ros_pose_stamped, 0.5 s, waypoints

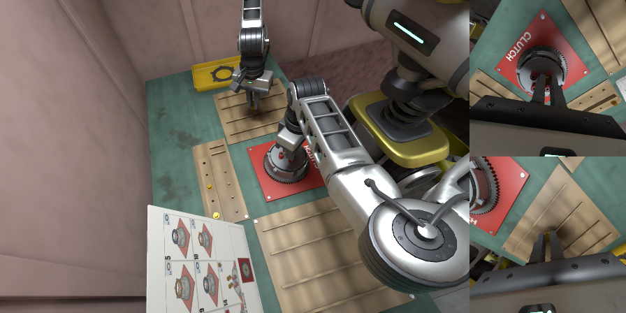R 351 -196 92, 0 0 -100, 80 -60 0, 11. L 311 24 93, 0 0 -100, 83 56 0, 11. Base. Camera 505 312 599, -7 -54 -84, -96 26 -9
right_pose: {position: {x: 0.3512, y: -0.1963, z: 0.0923}, orientation: {x: 0.896, y: 0.444, z: -0.003, w: 0.000}}
right_gripper: {position: 0.0107}
left_pose: {position: {x: 0.3108, y: 0.0238, z: 0.0935}, orientation: {x: -0.471, y: -0.882, z: 0.001, w: 0.001}}
left_gripper: {position: 0.0107}
base: {forward: 0.0000, left: 0.0000, turn_left: 0.000}

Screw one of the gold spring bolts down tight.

right_pose: {position: {x: 0.3507, y: -0.1956, z: 0.0917}, orientation: {x: 0.896, y: 0.444, z: -0.003, w: 0.000}}
right_gripper: {position: 0.0000}
left_pose: {position: {x: 0.3108, y: 0.0246, z: 0.0938}, orientation: {x: -0.856, y: -0.517, z: 0.001, w: 0.001}}
left_gripper: {position: 0.0000}
base: {forward: -0.0003, left: 0.0000, turn_left: 0.000}
